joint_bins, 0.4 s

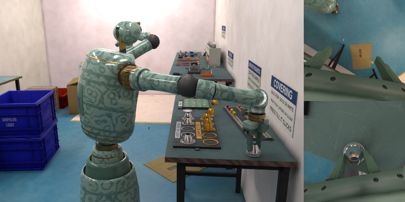R joints 107 65 -111 51 -106 93 -144, 524 -615 35, -1 -1 -100, 98 20 -1, 43. L joints 126 1 73 109 22 120 24, 290 543 272, 0 0 -100, 0 100 0, 110. Torso joints 224. Base. Camera -267 -1584 564, 31 91 -26, 94 -33 -2

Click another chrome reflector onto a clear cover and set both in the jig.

164 150 124 188 99 157 151 82 127 128 128 128 128 128 128 255 128 128 128 128
